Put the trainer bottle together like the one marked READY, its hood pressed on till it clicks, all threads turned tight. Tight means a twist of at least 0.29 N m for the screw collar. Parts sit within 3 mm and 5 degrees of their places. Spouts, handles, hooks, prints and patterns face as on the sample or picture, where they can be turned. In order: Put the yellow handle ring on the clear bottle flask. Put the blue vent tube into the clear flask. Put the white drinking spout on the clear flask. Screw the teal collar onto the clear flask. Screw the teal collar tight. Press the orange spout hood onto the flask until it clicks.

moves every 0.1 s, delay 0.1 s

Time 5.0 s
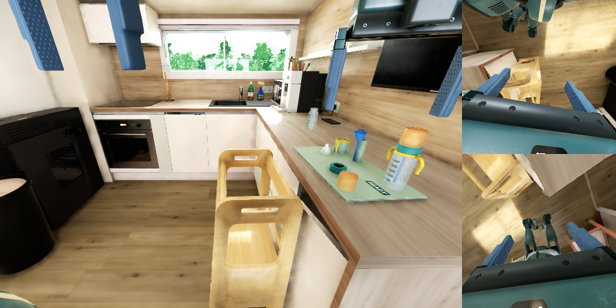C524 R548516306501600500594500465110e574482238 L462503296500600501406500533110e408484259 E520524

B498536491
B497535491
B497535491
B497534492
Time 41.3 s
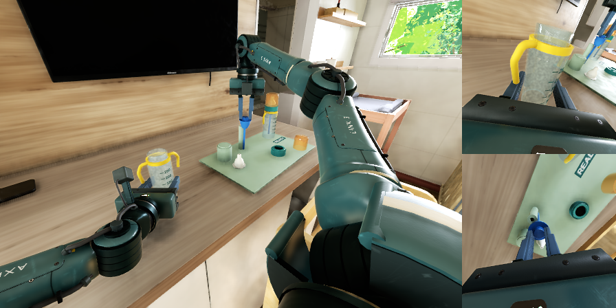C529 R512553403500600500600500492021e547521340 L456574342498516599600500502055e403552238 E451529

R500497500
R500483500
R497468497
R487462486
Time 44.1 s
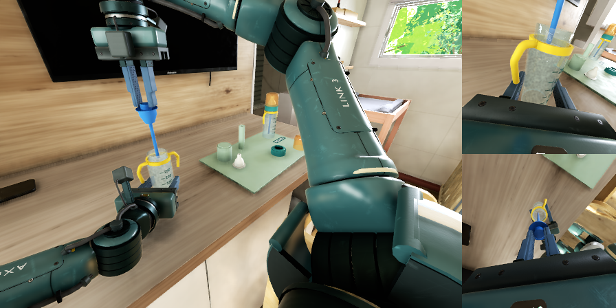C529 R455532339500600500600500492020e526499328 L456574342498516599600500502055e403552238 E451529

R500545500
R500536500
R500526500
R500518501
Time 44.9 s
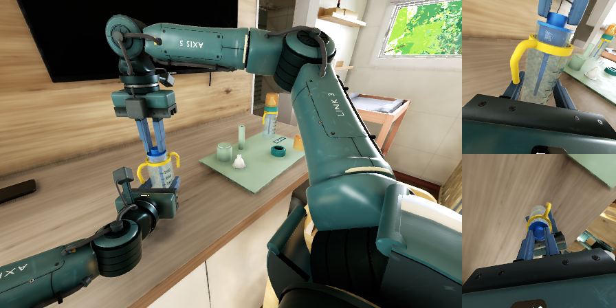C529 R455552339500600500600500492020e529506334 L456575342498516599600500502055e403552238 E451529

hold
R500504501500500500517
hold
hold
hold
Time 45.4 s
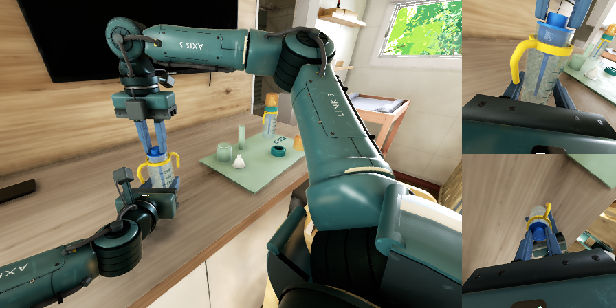C529 R455553339500600500600500492034e529506334 L456575342498516599600500502055e403552238 E451529

hold
hold
R501492501500500500509
R504478503500498500500
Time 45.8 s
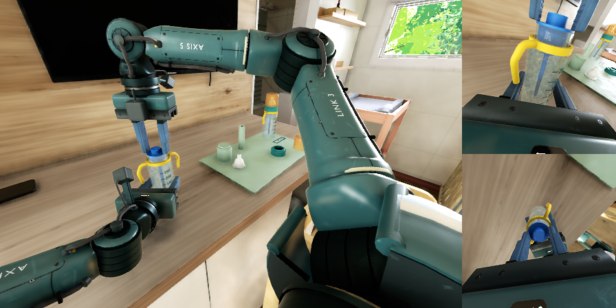C529 R455553339500600500600500492037e529506334 L456575342498516599600500502055e403552238 E451529

R515477511500497500500e511495496
R531489522500497500500e526503501
R542504531500497500500e536513507
R544513533500496500500e538519508
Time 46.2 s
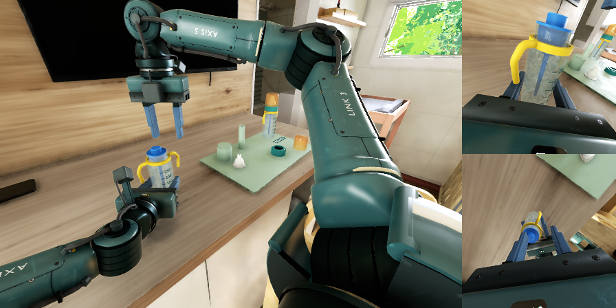C529 R466547348500600500600500496046e539507334 L456574342498516599600500502055e403552238 E451529

R543517531500496500500e535522507
R543519530500496500500e534524505
R543521531500496500500e533524503
R542523530500496499500
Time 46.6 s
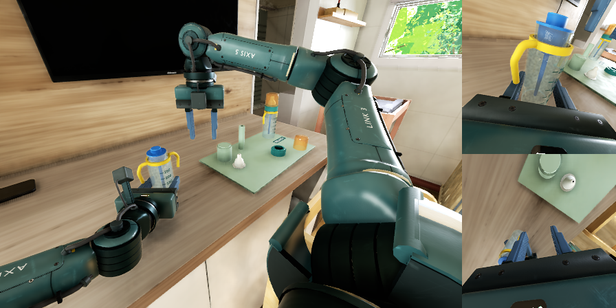C529 R483553359499600500600501502046e551514336 L456574342498516599600500502055e403552238 E451529

R540524530500496499500
R539525529501497500500
R535523525501497500500
R527520519
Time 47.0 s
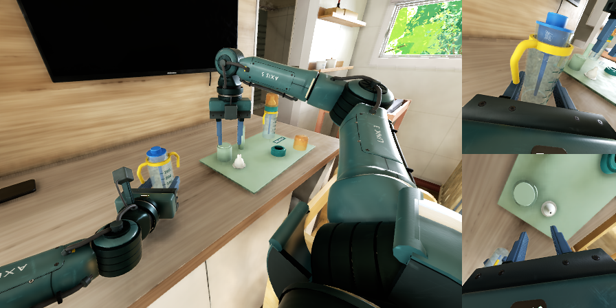C529 R501565372499600500600501508046e565528336 L456575342498516599600500502055e403552238 E451529

R516514512500498499500
R507507505
R501501502500500500500
hold
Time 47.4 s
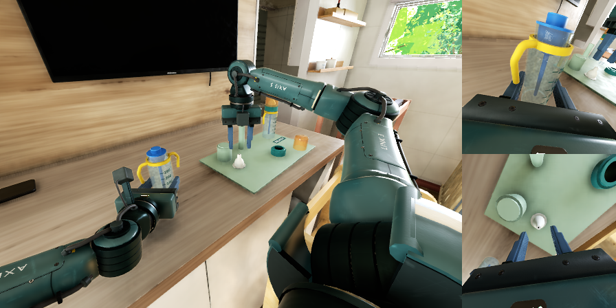C529 R506569376500600500600500510046e567531336 L456575342498516599600500502055e403552238 E451529

R499500500
R499507500
R499519500
R500528500
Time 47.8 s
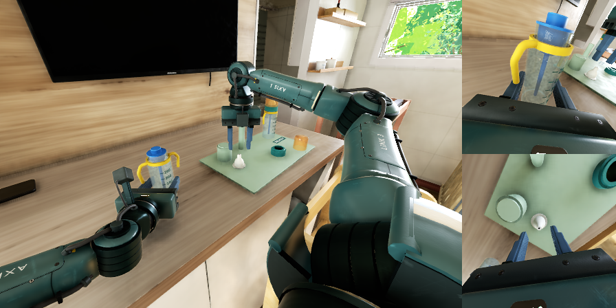C529 R505570376500600500600500509046e567531336 L456575342498516599600500502055e403552238 E451529

R500532500
R499527500
R500519500
R500510501
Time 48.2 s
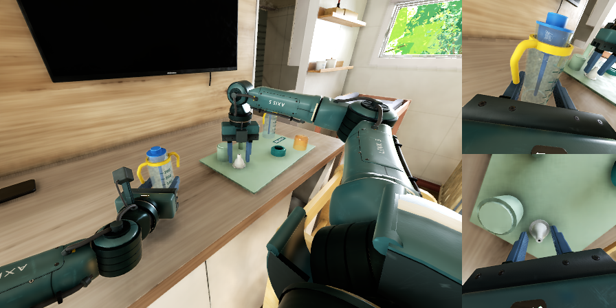C529 R505583376500600500600500509046e569536336 L456575342498516599600500502055e403552238 E451529

hold
hold
R500500500500500500481
hold
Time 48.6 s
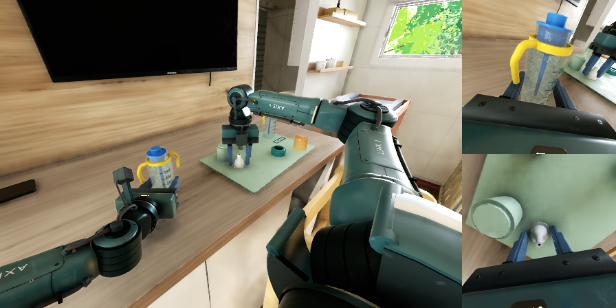C529 R505584376500600500600500509042e569536336 L456575342498516599600500502055e403552238 E451529

hold
hold
R500497500
R499485499
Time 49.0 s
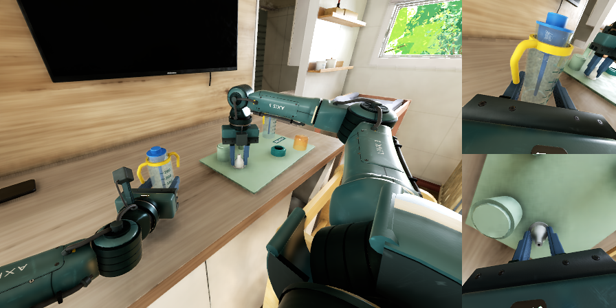C529 R505584376500600500600500509031e569536336 L456575342498516599600500502055e403552238 E451529

R496471498
R487464491
R476463483
R468466477
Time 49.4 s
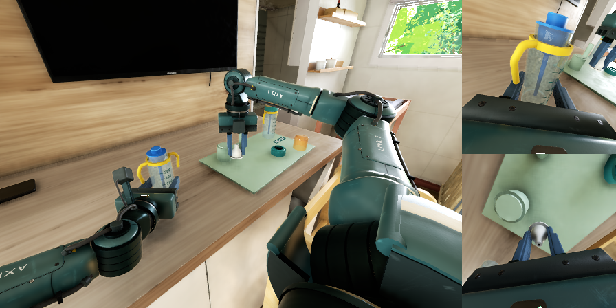C529 R502572373500600500600500509031e567533337 L456575342498516599600500502055e403552238 E451529

R465469475
R464472474
R463474474
R462476474
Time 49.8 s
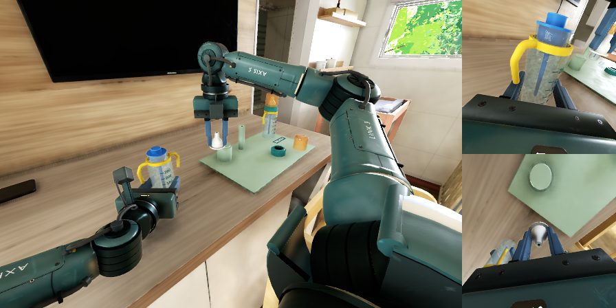C529 R487558362500600500600500509031e557523338 L456575342498516599600500502055e403552238 E451529

R462477473e469476497
R461479472e468476495
R461480472e466478494
R460483473e465481493
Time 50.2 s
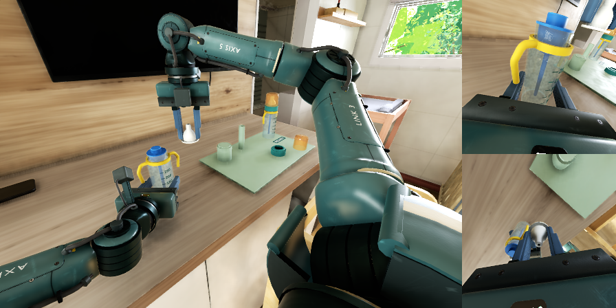C529 R470549350500600500600500509031e544513337 L456574342498516599600500502055e403552238 E451529

R462487474e466484493
R471498479e474491495
R481507486
R491507494
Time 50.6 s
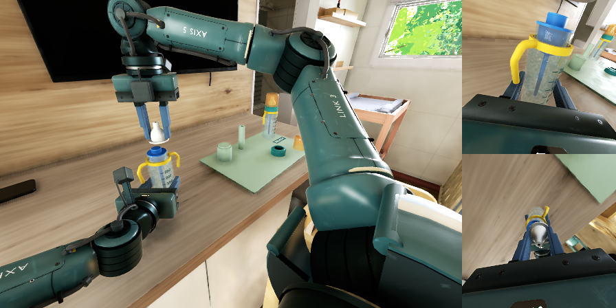C529 R456545340500600500600500509031e530507335 L456574342498516599600500502055e403552238 E451529

hold
R500501500
hold
hold
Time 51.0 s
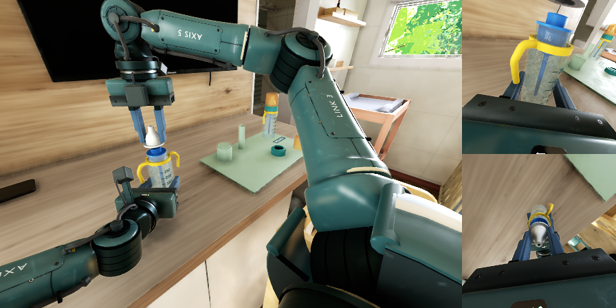C529 R455546339500600500600500509031e528507334 L456574342498516599600500502055e403552238 E451529

R500504501
R501509501
R501513501
R500513500
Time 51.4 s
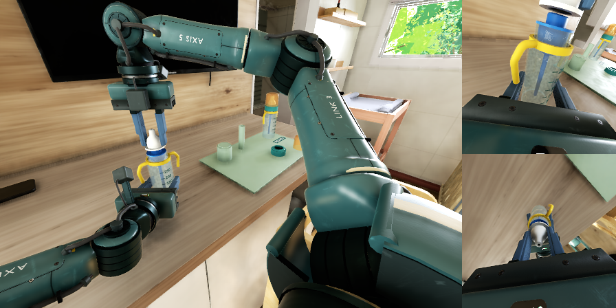C529 R455549340500600500600500509031e529508335 L456574342498516599600500502055e403552238 E451529

R500509500
hold
hold
R500502501500500499515
hold
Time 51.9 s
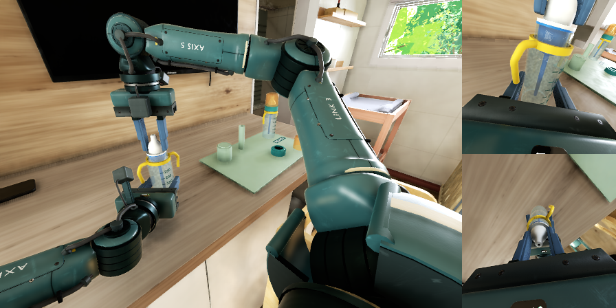C529 R455552340500600500600500509031e529509336 L456574342498516599600500502055e403552238 E451529

hold
R500500500
hold
hold
R499491500500500500523
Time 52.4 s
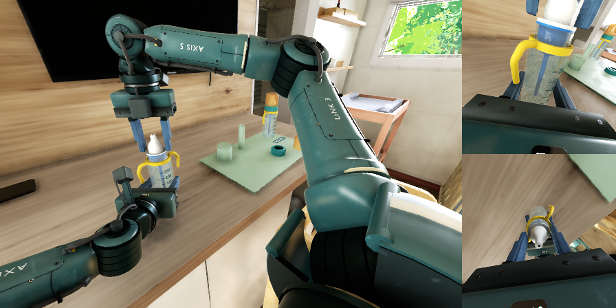C529 R455552340500600500600500509046e529509336 L456574342498516599600500502055e403552238 E451529

R499476500
R505465504
R516462510e508488493
R528470518e519493496
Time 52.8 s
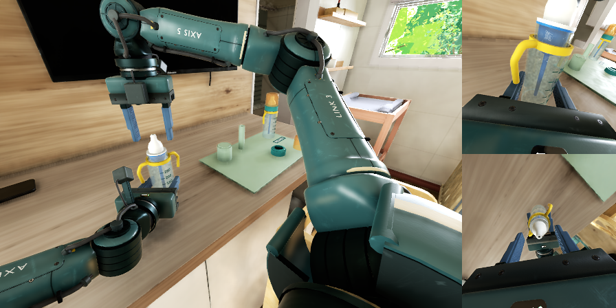C529 R456541341500600500600500509069e529505333 L456574342498516599600500502055e403552238 E451529

R537485524
R543499529500500500500
R544507529
R543511528
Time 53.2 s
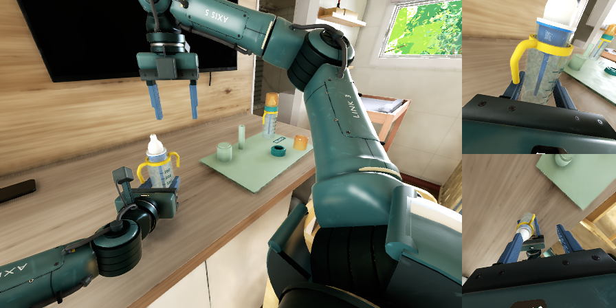C529 R470536349500600500600500509069e539507335 L456574342498516599600500502055e403552238 E451529

R543514528e533518503
R543517528e532519501
R542518528e530521500
R541519527e527522500
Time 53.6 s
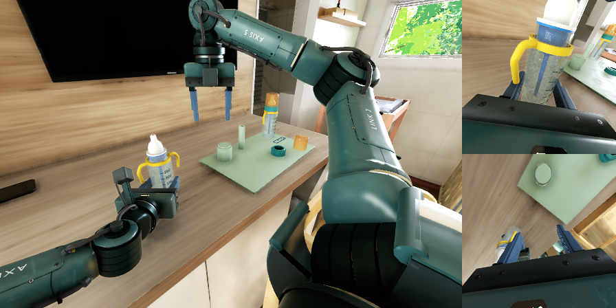C529 R491542363500600500600500509069e556518336 L456574342498516599600500502055e403552238 E451529

R540519527
R541521527
R541522527
R541522527
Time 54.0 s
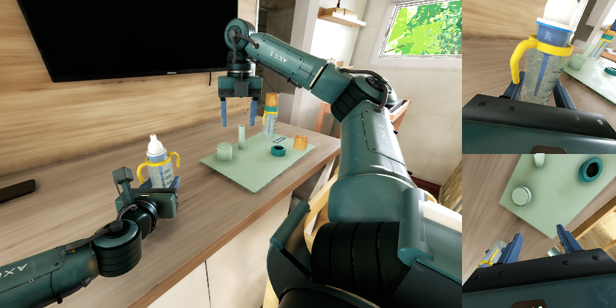C529 R506550373500600500600500509069e564525336 L456574342498516599600500502055e403552238 E451529

R539522526
R539523526
R539524526
R539525525
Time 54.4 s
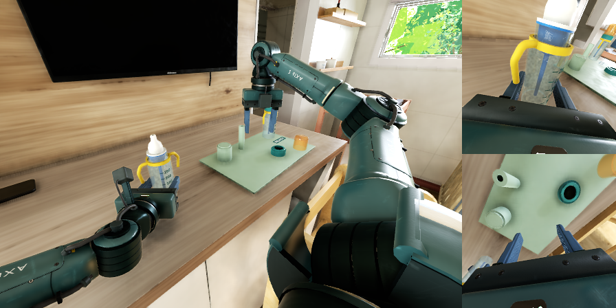C529 R524559384500600500600500509069e571534335 L456574342498516599600500502055e403552238 E451529

R537525524
R532522521
R525519517
R516513511501500500500
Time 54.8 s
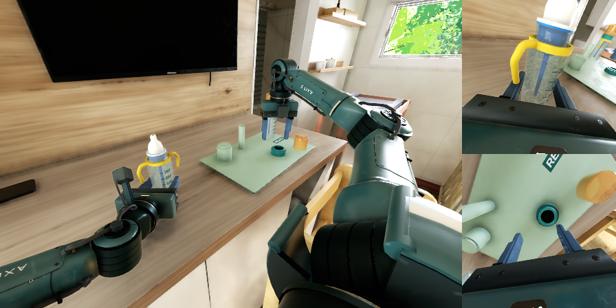C529 R541571395500600500600500509069e575540333 L456574342498516599600500502055e403552238 E451529

R507507505
hold
hold
R499516500
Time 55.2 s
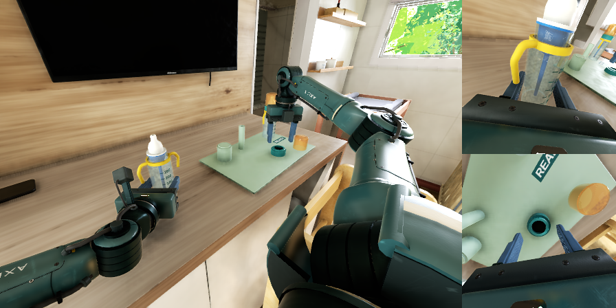C529 R544573397500600500600500509069e576541333 L456574342498516599600500502055e403552238 E451529

R499531500
R500530500
R500517500
R500507500500500501500
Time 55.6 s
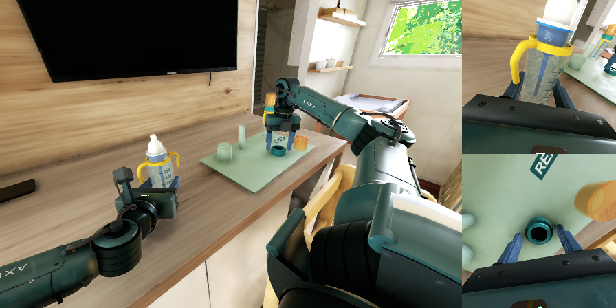C529 R543583397501600500600499510069e578544332 L456574342498516599600500502055e403552238 E451529

hold
R500500500
R499500500500500500480
hold
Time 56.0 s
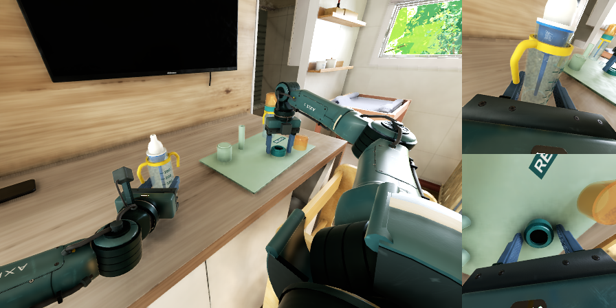C529 R544584397500600500600500510069e578545332 L456574342498516599600500502055e403552238 E451529

R500500500
hold
hold
hold
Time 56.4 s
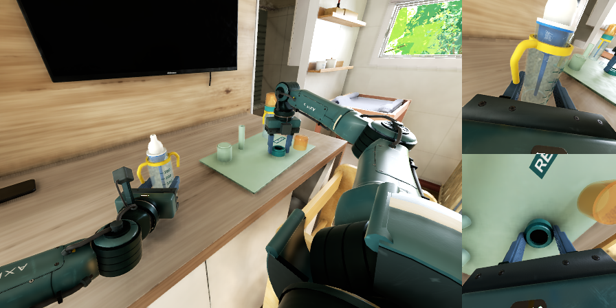C529 R543584397500600500600500510054e578545332 L456574342498516599600500502055e403552238 E451529

R500497500
R499484500500495500500
R495468498500490500500
R483460490500487500500
R472461482500485499500
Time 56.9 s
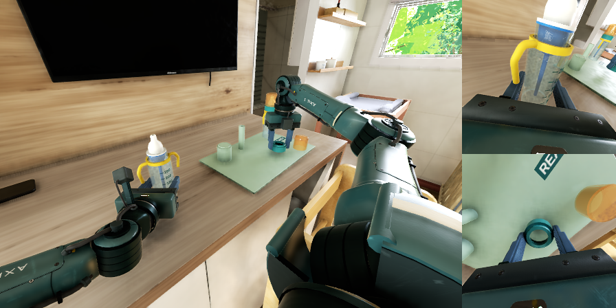C529 R543577396500600500599500517054e577543332 L456574342498516599600500502055e403552238 E451529

R464466476500484499500e491483504
R459470474500484500500e490482504
R457473472499484500500e488482504
R457476472499484500500e486482504
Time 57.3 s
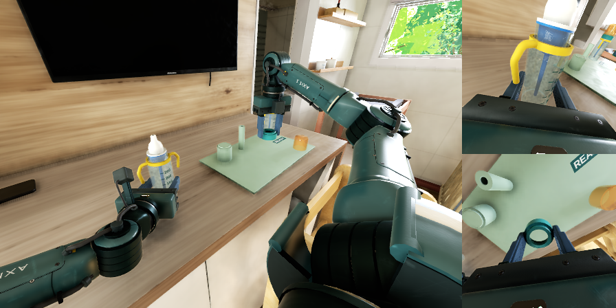C529 R528562387500600501592499538054e573537334 L456575342498516599600500502055e403552238 E451529

R457477472500484500500e484480504
R456479471500484501500
R455480471499484501500
R455481472499484500500
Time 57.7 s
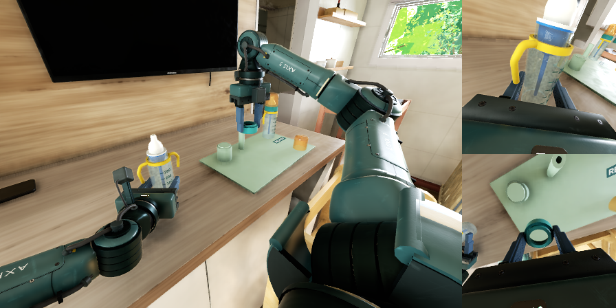C529 R507551373500600501579500561054e564526336 L456575342498516599600500502055e403552238 E451529

R455482471500484500500
R454483470500484500500e472477501
R454484470499484500500e469476499
R454485471499484501500e467478498
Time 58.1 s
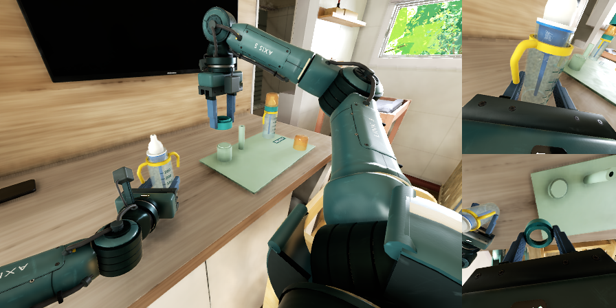C529 R488544361501600500562499578054e551516337 L456575342498516599600500502055e403552238 E451529

R454487471500484501500e464481498
R454488471500484500500e463482496
R453490471500484500500e461484495
R456493472500485501500e463487494
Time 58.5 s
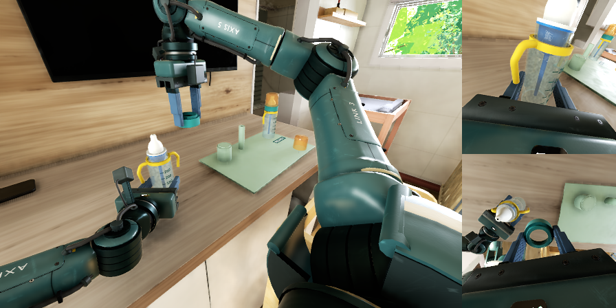C529 R468538348501600500542500591054e535508335 L456574342498516599600500502055e403552238 E451529

R466501478500487501500e473493495
R478508486500491501500
R489508494499495500500
hold
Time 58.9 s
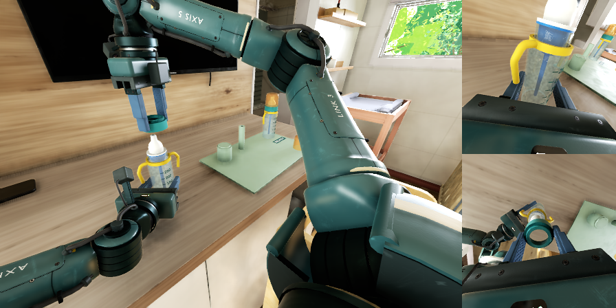C529 R455539340500600500526500597054e526507334 L456574342498516599600500502055e403552238 E451529

R500500500500500500500
hold
R501502500
R501514501
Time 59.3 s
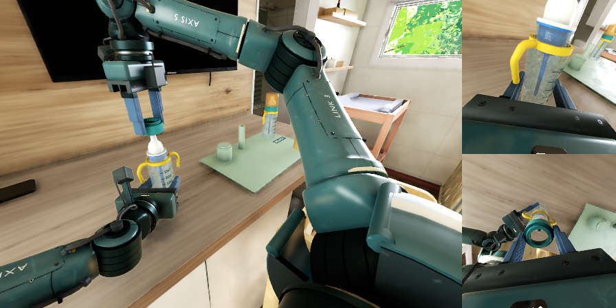C529 R455539339500600500525500597054e526507334 L456574342498516599600500502055e403552238 E451529

R501525501
R500528501
R500524500
R500518500
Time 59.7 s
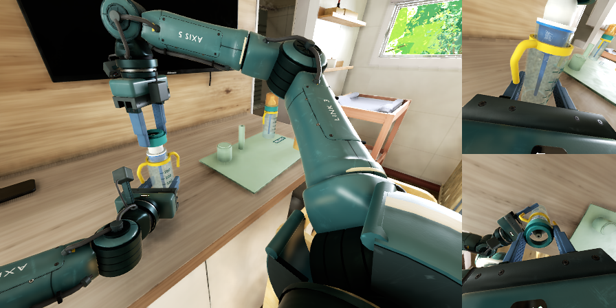C529 R455548339500600500525500597054e528511337 L456574342498516599600500502055e403552238 E451529

R500512500
R500509500
R500508500
hold
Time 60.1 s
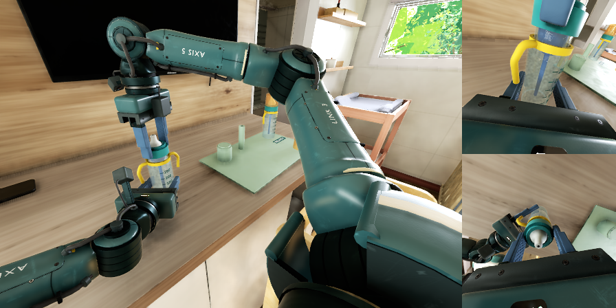C529 R455553339500600500525500597054e529513338 L456574342498516599600500502055e403552238 E451529

hold
R500503500500523500500e501495497
R500503500500546500500
R500503500500556500500
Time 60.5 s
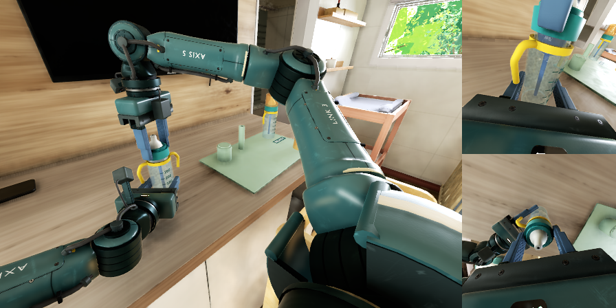C529 R455554339500600500545500589054e529511337 L456574342498516599600500502055e403552238 E451529

R500503501500557499500e501491495
R500503501499557499500
R500503501500557499500
R500503501500558499500e500490494
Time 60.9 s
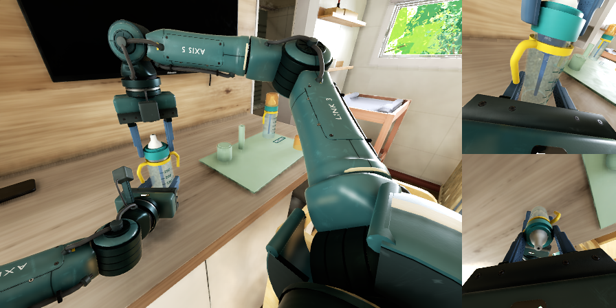C529 R455554339499600500593500537054e530509336 L456574342498516599600500502055e403552238 E451529

R500503501500557499500
R500502501499557499500
R501502501499557499500e500489493
R501502501499557499500e500492495
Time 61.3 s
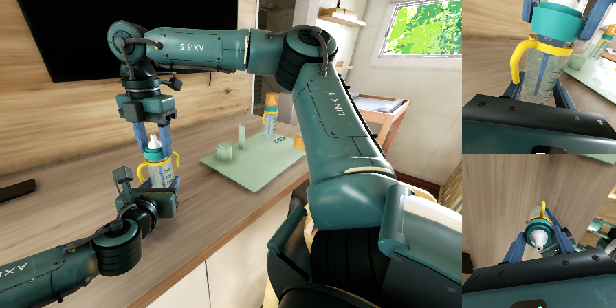C529 R455554339499600500590501457054e530505334 L456574342498516599600500502055e403552238 E451529

R501502500500558499500
R501502500499557499500e499501501
R501502500499557499500
R501502500499557499500e499500500 L499502500
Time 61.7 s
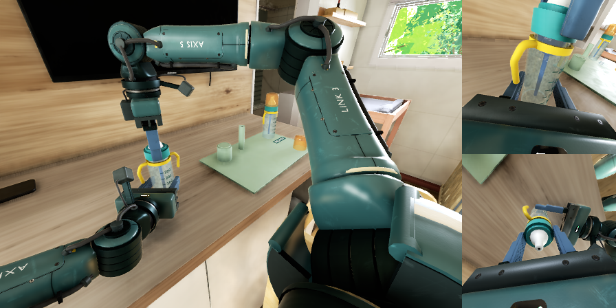C529 R455554340499600501529501404054e530503332 L456575342498516599600500502055e403552238 E451529

R501502500499557499500e499502501
R501502500498557499500
R501502500498557500500e500502502
R500502500499557500500
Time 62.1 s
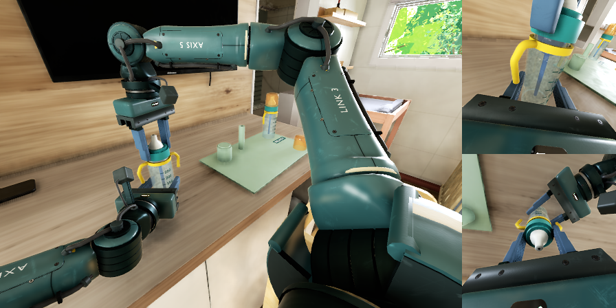C529 R455554340500600501449501414054e530502332 L456574342498516599600500502055e403552238 E451529

R500502500499557500500e500503502
R500502499499557500500
R500502500499556500500e501503502
R500502499499556500500
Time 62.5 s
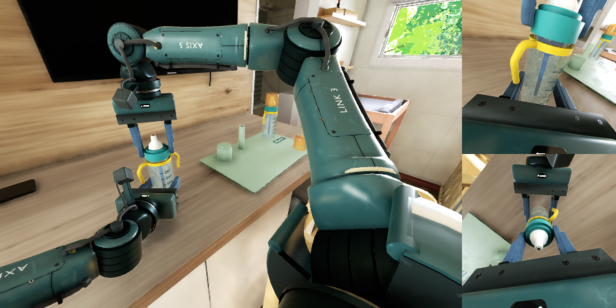C529 R455555340500600501402501480054e530503332 L456574342498516599600500502055e403552238 E451529

R499502500499557501500e501503502
R499502500499557500500
R499502500499556500500
R499502500500557500500
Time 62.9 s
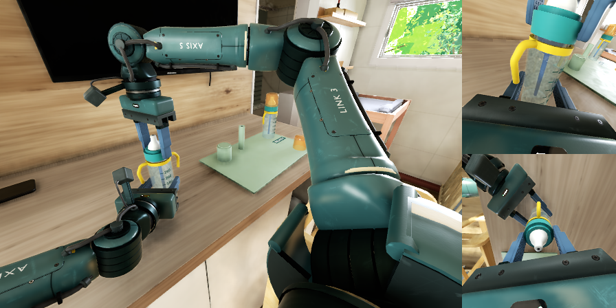C529 R455555340500600500419500558054e530503332 L456574342498516599600500502055e403552238 E451529

R499502500500553500500
R499502500500534500500
hold
hold
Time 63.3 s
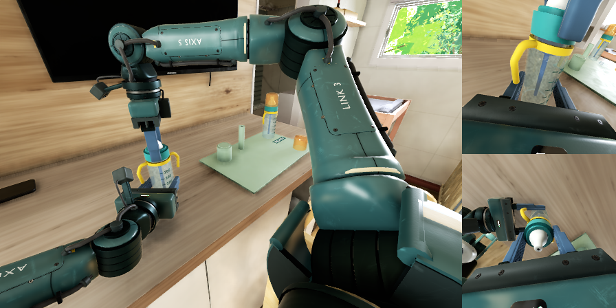C529 R455555340500600500477500597054e530499329 L456574342498516599600500502055e403552238 E451529

hold
R499502500500500500510
hold
hold
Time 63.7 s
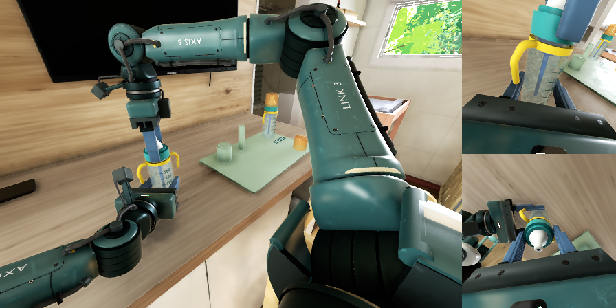C529 R455555339500600500477500597060e530499329 L456574342498516599600500502055e403552238 E451529

hold
R500499500500488500500
R500499501500468500500
R500500501500454501500
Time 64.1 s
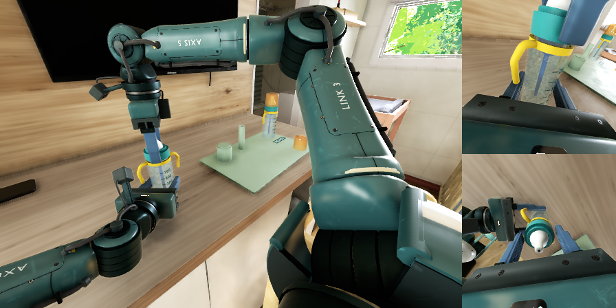C529 R455555339500600500457500590064e530501330 L456574342498516599600500502055e403552238 E451529

R500500501500449501500
R500500500500448500500e500508506
R500500500500447500500
R500500500500448500500
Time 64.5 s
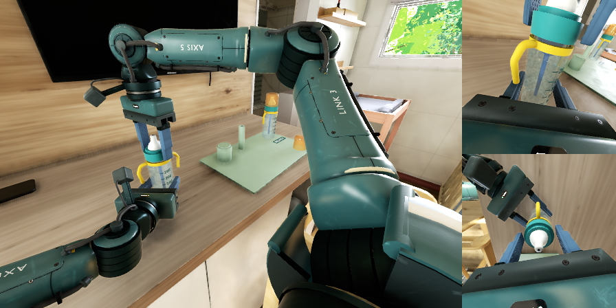C529 R455555339500600500411500545064e530504333 L456575342498516599600500502055e403552238 E451529

R500500500500448500500
R500500501501448500500e500507504
R500500501500448501500
R500500500500448500500
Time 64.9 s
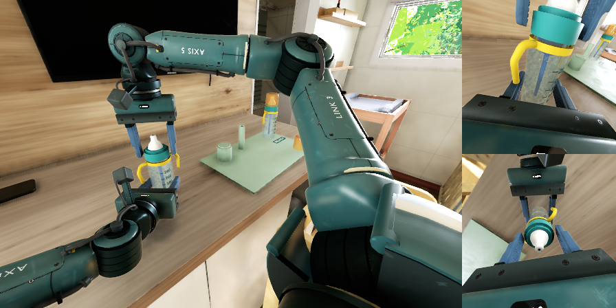C529 R455555340500600500408500461064e530509336 L456574342498516599600500502055e403552238 E451529

R500500500500447500500
R500500500500447500500e500506503
R500500500500448500500
R499500500500448501500
